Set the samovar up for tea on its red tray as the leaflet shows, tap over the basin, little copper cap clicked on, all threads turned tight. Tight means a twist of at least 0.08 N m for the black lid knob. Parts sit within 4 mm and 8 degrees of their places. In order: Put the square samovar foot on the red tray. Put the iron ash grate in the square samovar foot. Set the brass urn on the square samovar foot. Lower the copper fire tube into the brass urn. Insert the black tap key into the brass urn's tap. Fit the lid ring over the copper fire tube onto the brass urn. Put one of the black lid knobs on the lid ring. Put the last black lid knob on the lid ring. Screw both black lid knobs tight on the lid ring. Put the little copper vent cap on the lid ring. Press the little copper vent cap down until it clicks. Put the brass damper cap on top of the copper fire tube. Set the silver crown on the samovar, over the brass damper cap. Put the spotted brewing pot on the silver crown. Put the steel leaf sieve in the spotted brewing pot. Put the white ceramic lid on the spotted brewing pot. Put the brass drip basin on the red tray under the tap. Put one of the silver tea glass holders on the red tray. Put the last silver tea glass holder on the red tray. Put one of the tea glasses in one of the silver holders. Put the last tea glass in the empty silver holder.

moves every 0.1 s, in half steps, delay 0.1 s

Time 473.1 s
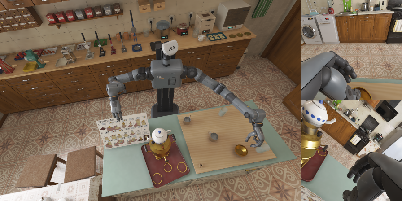C553 R428727385503598482515482403028t517525623i526569625m506569624r487540566e396734487 L665770339455585473448500585024t517474624i525433625m506433624r487460566e638746454

Re497512490 L500534500e498536501
R500500500e498510491 L500530500e500530503
Re498508494 L500522500e500522503
L500514500e498514501
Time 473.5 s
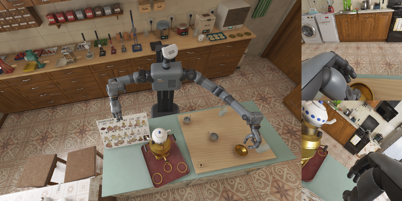C553 R428727385503598482515482403028t517525623i526569625m506569624r487540566e395737485 L665778339455585473448500585024t517474624i525433625m506433624r487460566e638754454

hold
hold
hold
hold
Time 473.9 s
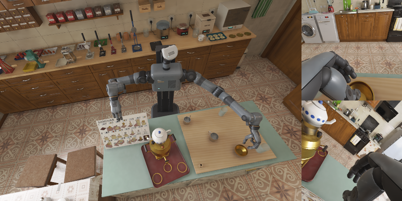C553 R428727385503598482515482403028t517525623i526569625m506569624r487540566e395737484 L665780339455585473448500585024t517474624i525433625m506433624r487460566e638756454

R500502500 L495516494t500504500i500495500m500495500
L490532487t500510500i501490500m500490500
L489536486500502500500t500515500i501485500m500485500
L490532487t500518500i502483500m500483500
